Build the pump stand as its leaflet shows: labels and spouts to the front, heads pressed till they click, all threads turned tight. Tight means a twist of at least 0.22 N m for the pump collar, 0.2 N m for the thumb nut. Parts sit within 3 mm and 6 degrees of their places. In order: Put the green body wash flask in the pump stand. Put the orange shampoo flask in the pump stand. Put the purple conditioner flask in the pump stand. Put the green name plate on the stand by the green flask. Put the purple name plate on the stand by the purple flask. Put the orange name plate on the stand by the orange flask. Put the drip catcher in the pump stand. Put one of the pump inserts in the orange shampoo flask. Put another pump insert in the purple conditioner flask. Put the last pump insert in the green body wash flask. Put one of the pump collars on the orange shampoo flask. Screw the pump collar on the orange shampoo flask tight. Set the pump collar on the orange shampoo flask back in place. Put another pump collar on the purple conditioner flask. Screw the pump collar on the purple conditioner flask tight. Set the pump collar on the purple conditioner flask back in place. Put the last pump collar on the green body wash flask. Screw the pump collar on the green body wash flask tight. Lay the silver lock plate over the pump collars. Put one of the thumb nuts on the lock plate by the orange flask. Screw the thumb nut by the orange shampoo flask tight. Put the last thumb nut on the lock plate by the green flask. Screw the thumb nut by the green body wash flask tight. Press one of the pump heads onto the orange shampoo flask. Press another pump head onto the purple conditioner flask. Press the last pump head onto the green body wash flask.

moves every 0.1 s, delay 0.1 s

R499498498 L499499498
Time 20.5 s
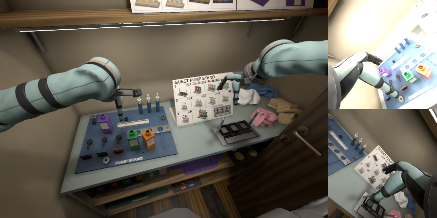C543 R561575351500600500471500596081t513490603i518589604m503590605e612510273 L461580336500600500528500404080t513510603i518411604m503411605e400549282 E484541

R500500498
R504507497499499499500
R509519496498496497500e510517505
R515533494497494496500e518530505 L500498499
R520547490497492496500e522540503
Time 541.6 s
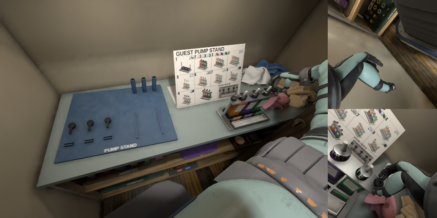C551 R641602370499600500478499598028t513519604i520560605m505559605e615578287 L431716183505585447541450424039t513496604i512425605m506464562e466610153 E469546

R499499500499502500500t500504500i500496500m500495499
R499498500500502500500t500503500i500496500m500499500
Rt500498500i500498500
R499498499500502499500t500505499m500497499
R499498499500505499500t501511497i499496499m500494498
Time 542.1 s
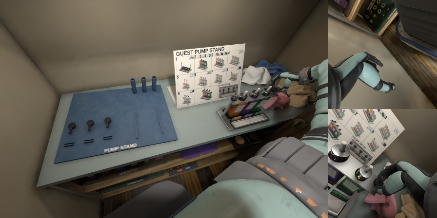C551 R641602370499600500480500598024t513520604i520556605m505557606e615578287 L431716183505585447541450424039t513496604i512425605m506464562e466610152 E469546

R499499499500511500500t501509498i500497499m500496498
R499499499500524500500t501509498i499495499m500495498e500510490
R499498500500538500500t501509498m500494498
R499499500500548500500t501510498
R499499499500553500500t501511497i499494498m499493498e499502500
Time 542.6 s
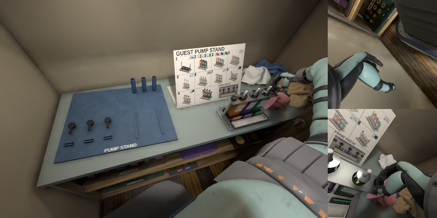C551 R641602370500600499526501597021t513523604i520556605m506556605e616581281 L431715183505585447541450424039t513496604i512425605m506464562e466610152 E469546

R499499499500554500500t501513497i499493498
R499499500500555500500t501513496m499492497
R499498500500556500500
R499498499499556500500m500492497
R500498499499556500500
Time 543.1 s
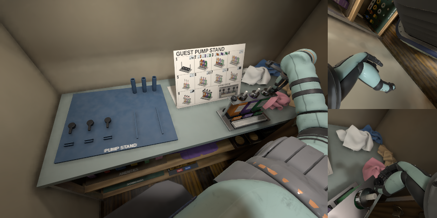C551 R642602370499600500596501527020t513523604i520556605m505556605e610581296 L432716183505585447541450424039t513496604i512425605m506464562e466610152 E469546

R500498499499555499500
R499498499499550499500e458491552
R498498499499542499500t501515496m500495498e462483545
R498498498499524500500
R498498498500508500500
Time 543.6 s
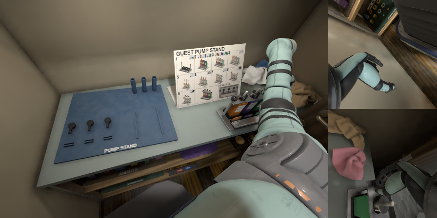C551 R642602370499600500581501442020t512522604i520555605m505555605e592576318 L432715183505584447541450424039t513496604i512425605m506464562e467610152 E469546

hold
hold
R499498499500499500500t501511497i500495498m500495498
R499498499500498500500t500504499i500498499m500498499e498502501
R499498499500496500500t500499500i500501500m500501500e497505499
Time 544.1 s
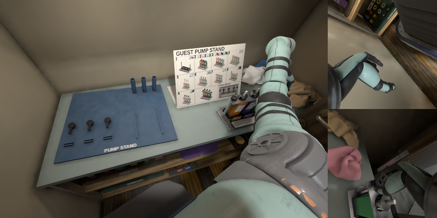C551 R642602370500600500580500440021t512522604i520556605m505555605e591576319 L431715183505585447541450424039t513496604i512425605m506464562e466610152 E469546

R499497499500491500500t500499500m500501500
R499494499500477500500t500498500i499502500m500502500
R500492499501462500500t500498500i500502500m500502500
R500494498501451500500t500497500i500502500m500502500
R499497498500446500500t500498500i500502500m500502500
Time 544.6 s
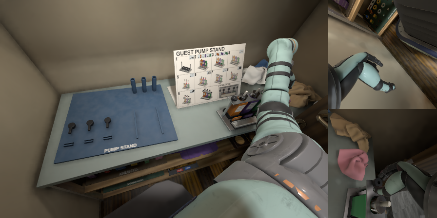C551 R642600370500600500598500479026t512520604i520559605m505558605e600585305 L432716183505585447541450424039t513496604i512425605m506464562e467610152 E469546

R499498499500444501500m500502500
R499498499500443501500i500501500
R499497499501443501500m500501500
R499498500501444501500
R500498500501444501500
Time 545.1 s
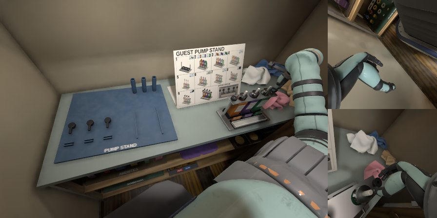C551 R641600370500600499565501576030t512518604i520560605m505561605e614584285 L431716183505585447541450424039t513496604i512425605m506464562e466610153 E469546

R500498500501445501500
R500501500501449501500
R500505500501457501500
R499503501501475501500
R499499501501492500500
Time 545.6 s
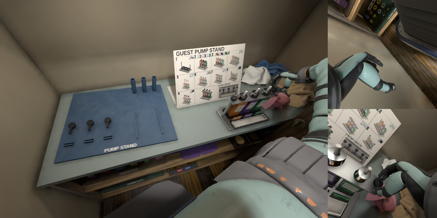C551 R641602370500600500481500598030t512518604i520560605m505561605e615579288 L431716183505585447541450424039t513496604i512425605m506464562e466610152 E469546

hold
hold
hold
R499499499
Rt500504500i500496500m500495500
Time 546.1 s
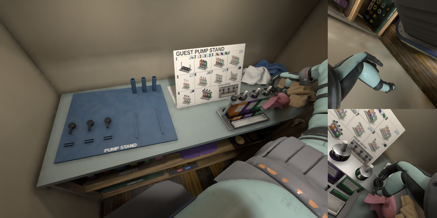C551 R641602370500600500478500598030t512518604i520560605m505561605e615579288 L431716183505585447541450424039t513496604i512425605m506464562e466610152 E469546

hold
R499498500500501500500i500496500m500495500
R499498500500502500500t500503500i500496500m500501500
Rt500498500i500496500m500501500
R499498499500501500500t500501500i500499500m500497499
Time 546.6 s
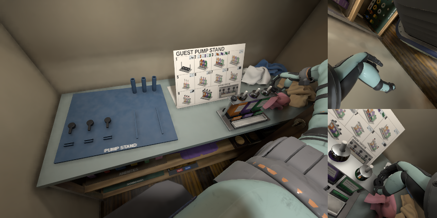C551 R641602370500600500480500598023t512521604i520556606m505558605e615579288 L431716183505585447541450424039t513496604i512425605m506464562e466610152 E469546

R499499499500504500500t501508499i500497499m500494499e498505501
R499499500500507500500t501509498m500494498e498505499
R499498500499516500500t501506499
R499499499499531500500t501508498i499497499
R499499499500544500500t501509498i499496499m500495499e501510487
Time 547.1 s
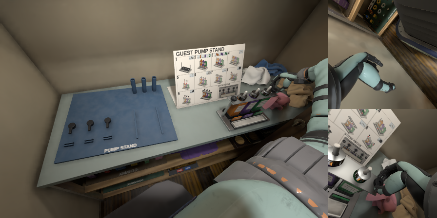C551 R641602370499600499508501600021t513523604i520556605m506556605e615582284 L431716183505585447541450424039t513496604i512425605m506464562e466610152 E469546

R498499499500551500500t501511497i499495498m499494498
R498499499500554500500t501512496i499494498m499493497e496504506
R499499500500555499500t502513496i499492498m500491497
R499498500499556499500
R499498500499556500500m500492497
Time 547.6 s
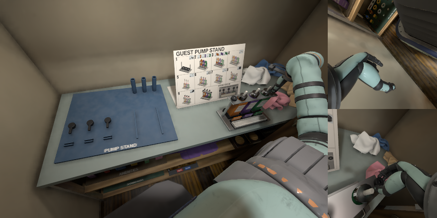C551 R641602370499600500589501546019t512524604i521555605m506556605e611584290 L431716183505585447541450424039t513496604i512425605m506464562e466610152 E469546

R500498500499555500500i498493498
R500498499499555499500
R499498499499553499500
R499498499499547499500t502515496m500495498e461480549
R498498498499533499500
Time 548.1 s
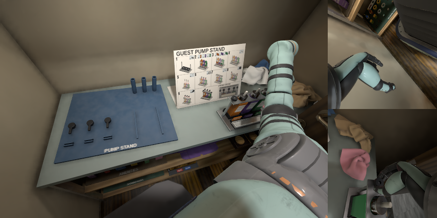C551 R642602370499600501587501451020t512522604i520554605m505555604e593580316 L432716183505585447541450424039t513496604i512425605m506464562e467610152 E469546

R497498498498515500500
R499498498499504500500
R499498498
hold
Rt501507498i499497499m500497499
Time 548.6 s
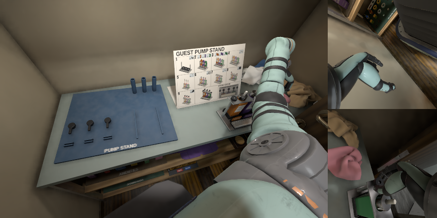C551 R641602370500600500579500439020t513523604i520555605m505555605e589577320 L431716183505585447541450424039t513496604i512425605m506464562e466610152 E469546

R499498499500499500500t499500500i500499500m500499500e497501502
R499498499500497500500t500499500i500501500m500501500e497504501
R499498499500494500500t500499500i500502500m500502500e499506498
R499496499500484500500t500498500i500502500m500502500
R499492499500469500500t500497500i500503500m500503500
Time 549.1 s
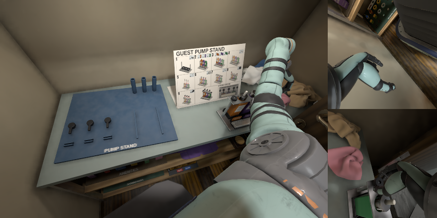C551 R642602370500600500586500450025t513521604i520558605m505558605e589581318 L431716183505585447541450424039t513496604i512425605m506464562e466610152 E469546

R500493499500456500500i500502500
R500495499500449500500e538516452
R499498499500445501500i500501500m500501500
R499498499500443501500i500501500m500501500
R499497499501443501500t500499500i500501500
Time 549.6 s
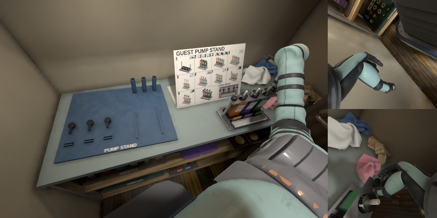C551 R641600370500600499591500541029t513518604i520560605m505560605e607587294 L431715183505585447541450424039t513496604i512425605m506464562e466610152 E469546

R499497499501443501500
R500498499501444501500
R500498500501444501500
R500500500501447501500e502491506
R500503500501452501500
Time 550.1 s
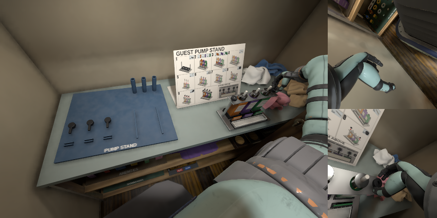C551 R641601370500600499509501600031t513518604i520561605m505561605e613583286 L431716183505585447541450424039t513496604i512425605m506464562e466610153 E469546

R499504501501466501500
R499501501501484500500
hold
R498498499
hold
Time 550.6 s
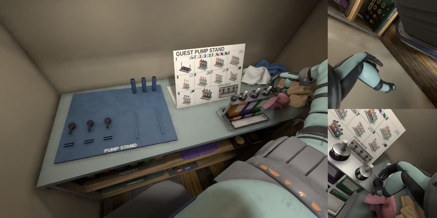C551 R641602370500600500478500597031t513518604i520561605m505561605e613581290 L431716183505585447541450424039t513496604i512425605m506464562e466610152 E469546

hold
R499498500500501500500t500504500i500496500m500495500
R499498500
R499499500500502500500t500504500i500496500m500495500
Rt500504500i500496500m500495500
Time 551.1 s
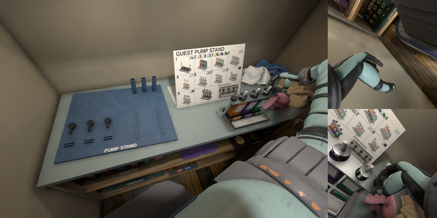C551 R641602370500600500479500598024t513520604i520557605m505557605e613581289 L431716183505585447541450424039t513496604i512425605m506464562e466610152 E469546

R499498499500501500500t500499500i500496500m500501500
R499498499499502500500t500499500i500499500m500499500
R499499500499505500500t500506499i499498500m500496499
R499499500500511500500t501512498i499496499m500493498
R499499499500524500500t501510498m500495498
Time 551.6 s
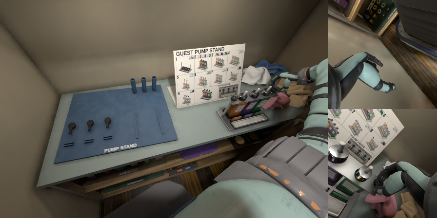C551 R641602370499600500489500599021t512521604i520555605m506555605e613582288 L431716183505585447541450424039t513496604i512425605m506464562e466610152 E469546

R500499499500538500500t501511497i499495498m499494497e499513488
R499499499500547500500
R499499500500553500500t501512497i499494498m499493497e495508501
R499499500500555500500t501513496i499493498m500492497
R499498499500555500500t501514496i499492498
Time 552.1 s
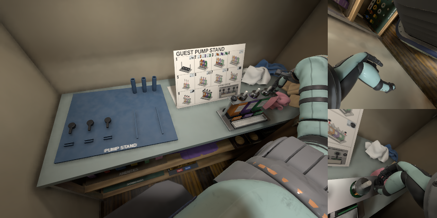C551 R641603370499600500570501572020t513523604i520555605m505556605e611587287 L431716183505585447541450424039t513496604i512425605m506464562e466610153 E469546

R499498499499555499500
R499498500499556499500
R499498500499556500500
R499498499499555500500
R499498499499550499500
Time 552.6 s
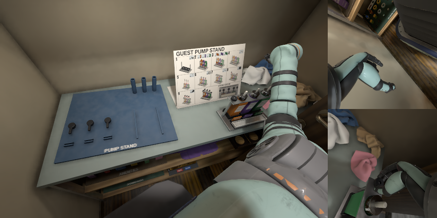C551 R642602370499600501597502475020t512522604i520554605m505555605e595585310 L432716183505585447541450424039t513496604i512425605m506464562e467610152 E469546

R498498499499542499500
R498498498499524500500
R498498498499508500500
Rt502512497i499495498m500494498
Rt502514496i499494498m500493498
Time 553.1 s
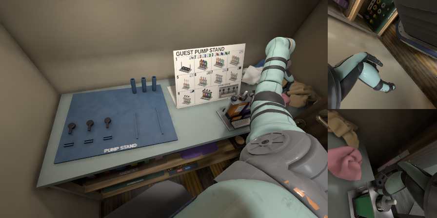C551 R641602370500600500579500439020t512522604i520555605m505555605e588577320 L431716183505585447541450424039t513496604i512425605m506464562e466610152 E469546

R498498499t501511497i499495498m500494498
Rt500504499i500498499m500498499
R499498499500498500500t499499500i499500500m500500499
R499498499500495500500t499498500i500501500m500501500
R499497499500491500500t499498500i500501500m500502500
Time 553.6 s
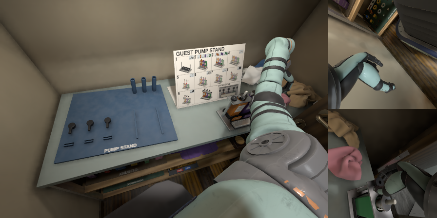C551 R642602370500600500582500442023t513521604i520556605m506557605e588578320 L431716183505585447541450424039t513496604i512425605m506464562e466610152 E469546

R499494499500477501500t500498500i500502500m500502500
R499492499500462501500t500497500i500503500m500503500
R500494499501452500500t500498500i500502500
R500496499501446500500i500502500
R499498498500444500500m500501500e540502448
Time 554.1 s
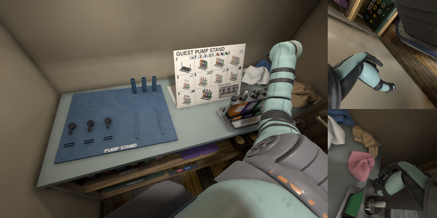C551 R642601370500600500599500511029t512518604i521560605m506560605e601588302 L432716183505585447541450424039t513496604i512425605m506464562e466610152 E469546

R499498498500443501500
R499497499500443501500
R500497500501444501500
R500498500501444501500i500501500
R500498500501445501500e504493500
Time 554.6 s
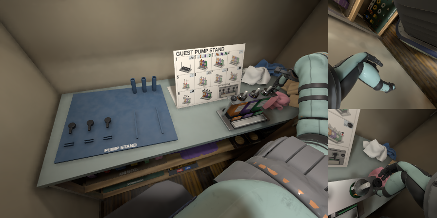C551 R641601370500600499538501592030t512518604i520561605m506561605e613585285 L431716183505585447541450424039t513496604i512425605m506464562e466610153 E469546

R500501500501450501500
R499505501501457501500
R499503501501475501500
R499499500501492500500
hold
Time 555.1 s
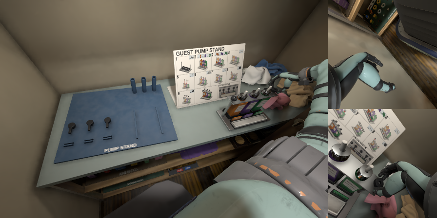C551 R641602370500600500478500598030t512518604i520561605m506561605e613581289 L431715183505585447541450424039t513496604i512425605m506464562e466610152 E469546

R499498499500500500500
hold
hold
R499499500500501500500t501502500i500498500m500497500
Rt501504500i500496500m500495500
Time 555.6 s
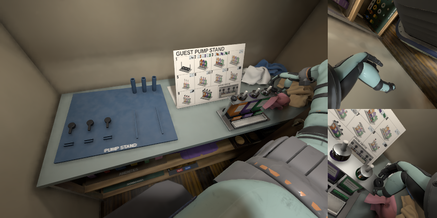C551 R641602370499600500478500598030t512518604i520561605m506560605e613581289 L431716183505585447541450424039t513496604i512425605m506464562e466610152 E469546

R499498500500502500500i500496500
Rt500503500i499496500m500495500
R499498500500501500500t500498500i499496500m499500500
R499498499500502500500i500496500
R499498499500505500500i500498500
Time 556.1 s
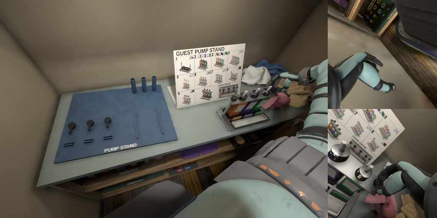C551 R641602370499600500481500598024t513519604i520555605m505557606e613581289 L431716183505585447541450424039t513496604i512425605m506464562e466610152 E469546

R499499499500510500500t500506500m500496499
R499499499499524499500t501512498i499496499m500493498
R499499499499538499500t501516496i499493498m500491497e499512488
R499499499500548500500
R499498500500553500500t502514496i499491498m500490497e494509502
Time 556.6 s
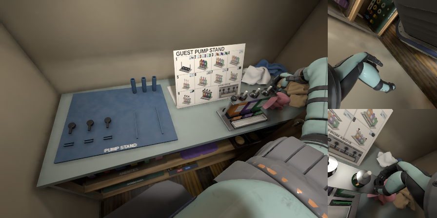C551 R641602370499600499535501594019t512523604i520555605m505556605e613585284 L431716183505585447541450424039t513496604i512425605m506464562e466610152 E469546

R499499500500555500500
R499499500500555500500
R499498499500555499500i498492497
R499498499499556499500
R499498500499556500500
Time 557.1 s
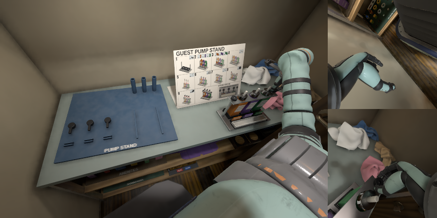C551 R642602370499600501599501517019t514522604i520554605m505554605e603588299 L431715183505585447541450424039t513496604i512425605m506464562e466610152 E469546

R499498499499555500500
R498498499498550499500
R498498499498542499500
R497498499499524500500
R498498499500508500500
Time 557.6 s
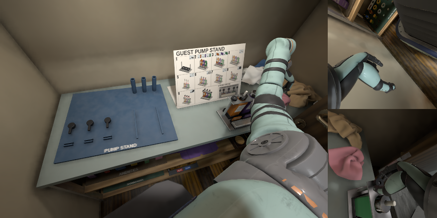C551 R642602370500600500580500440019t513522604i520554605m505554605e588577320 L432715183505585447541450424039t513496604i512425605m506464562e466610152 E469546

hold
hold
Rt501512497i499495499m500494498
R498498499500498500500t500504499i500498499m500498499
R498498499500495500500t500499500i500501500m500501500
R498497499500491500500t500498500
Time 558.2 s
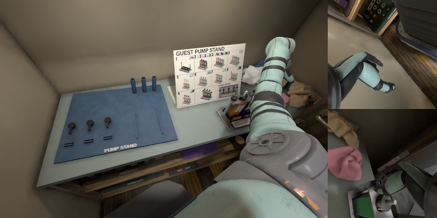C551 R642602370500600500581500441021t513522604i521555605m505556606e588578320 L431715183505585447541450424039t513496604i512425605m506464562e466610152 E469546

R499494499500477500500t500498500i500501500m500501500
R500492499500462500500t500497500i500501500m500502500
R500494499500452501500t500496500i500503500m500503500
R499497499500446501500t500498500m500504500e540511450
R499498499500444500500i500503500m500503499
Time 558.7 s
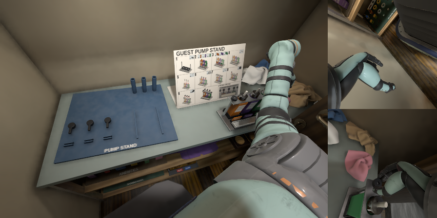C551 R642600370500600500600500500028t513518604i521558605m505559606e601588302 L432715183505585447541450424039t513496604i512425605m506464562e467610152 E469546

R499498499500443501500
R499497499501443501500
R500497499501444501500
R500498500501444501500
R500499500501445501500
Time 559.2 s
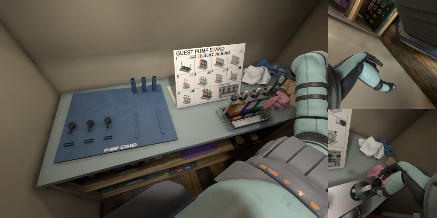C551 R641600370500600499548501588031t513518604i521561605m505561605e613585285 L432715183505585447541450424039t513496604i512425605m506464562e466610152 E469546

R501502500501450501500e500490511
R500504501501458501500
R499503501501475501500
hold
R498498499500499500500
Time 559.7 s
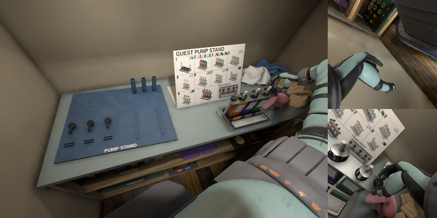C551 R641603370499600500478500598031t513518604i521561605m505561605e613581290 L431716183505585447541450424039t513496604i512425605m506464562e466610152 E469546

hold
Rt499502500i499497500m500498500
Rt499505500i499495500m500496500
R500499500500501500500i500495500m500496500
R500498500500502500500t500504500i500495500m500496500
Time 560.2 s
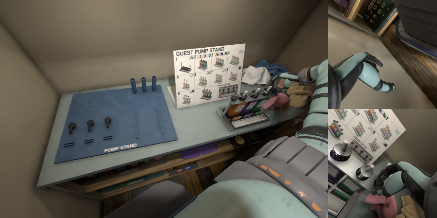C551 R641603370499600500478500598025t512521604i520557605m505559605e613581290 L431716183505585447541450424039t513496604i512425605m506464562e466610152 E469546

R499498500t500499500i500500499m500496500
R499498500500501500500i500501500m500496500
R499498500500502500500t500503500i500497500m500499500
R499499499500505500500t501510498i499494499m500497498
R499499499500511500500i499494499
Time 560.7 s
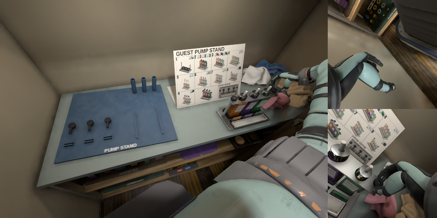C551 R641602370499600500482500598023t512521605i520556606m505556605e613582289 L431716183505585447541450424039t513496604i512425605m506464562e466610152 E469546

R499498499500524499500t501508498
R499498500500538499500t502509498i499495499m500496499e499513487
R499499500500547500500t502510497i499493498m500495498
R499499500500553500500t502512497m500494498
R498499500500555500500t502513497i499492498e491506514
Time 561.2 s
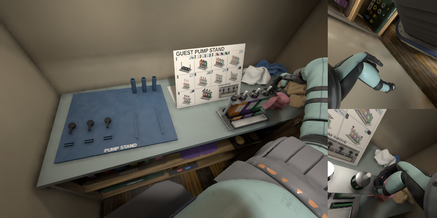C551 R642603370500600499544501590021t512523604i520555606m505556605e612586285 L431716183505585447541450424039t513496604i512425605m506464562e466610152 E469546

R499499500500555500500t502515496i498491497m500493498
R499499500500556500500
R499498500499556500500
R499498500499556500500
R499498499499555500500
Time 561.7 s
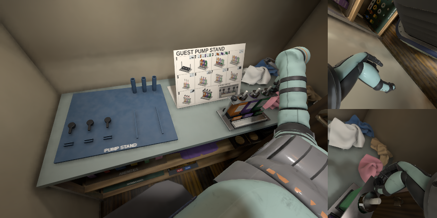C551 R642602370499600501600501506020t513522604i520555605m505555605e599587305 L432715183505585447541450424039t513496604i512425605m506464562e467610152 E469546

R498498499499549500500
R498498499499541499500
R498498499499524499500
R498498499499508500500
Rt502513496i499493498m500495498
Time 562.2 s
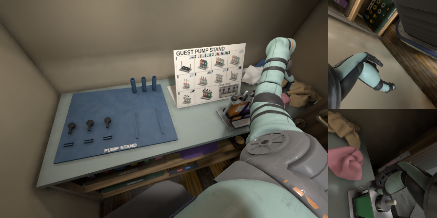C551 R642602370500600500580500440020t512522604i520555605m505555605e588577321 L432715183505585447541450424039t513496604i512425605m506464562e467610152 E469546

Rt502511497i499494499m500496499
Rt501508498i500496499m500497499
Rt500503500i500498500m500499500
R499499499500499500500t500499500i500500499m500500499
R499498499500496500500t500498500i499501500m500501500
R499497499500491500500t500498500i499501500m500501500
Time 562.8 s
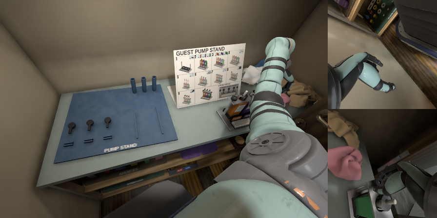C551 R642602370500600500581500442024t512521604i520557605m505557605e588578320 L432715183505585447541450424039t513496604i512425605m506464562e466610152 E469546

R499494499500477500500t500498500i499502500m500502500
R499492499501462500500t500497500i500503500m500503500
R500494499501452501500e532521457
R500497498500446501500m500502500e540511449
R499498498500444500500
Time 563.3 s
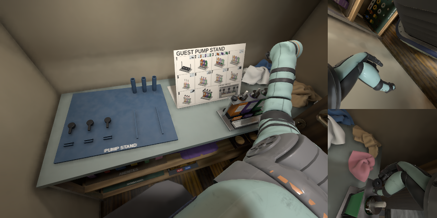C551 R642601370500600500599500510030t512518604i520560606m505560605e601588302 L432715183505585447541450424039t513496604i512425605m506464562e467610152 E469546

R499498499500443501500
R500498500500443501500
R500497500501444501500
R500497500502444501500
R500498500502445501500i500501500
